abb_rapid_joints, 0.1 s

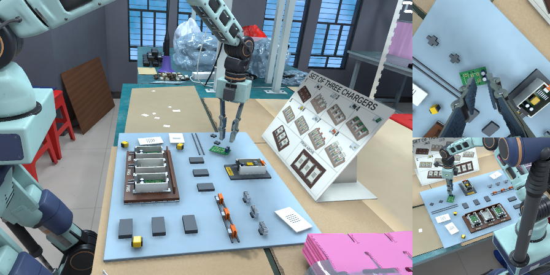R joints -5 57 21 75 -21 53 -24, 605 179 76, -1 0 -100, 81 -58 -1, 22. Torso joints 349. Base. Camera 290 -722 489, 24 88 -41, 97 -23 8
MoveAbsJ [-4.9,56.7,20.7,75.0,-21.3,52.7,-24.4], vmax, fine, tool0;
g_MoveTo 22.2;
Set_torso [349.4];
Set_base [0.0,0.0,0.0];

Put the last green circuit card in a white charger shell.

MoveAbsJ [-5.4,57.3,19.9,74.7,-21.6,51.3,-23.1], vmax, fine, tool0;
Set_base [-0.1,-0.1,0.0];
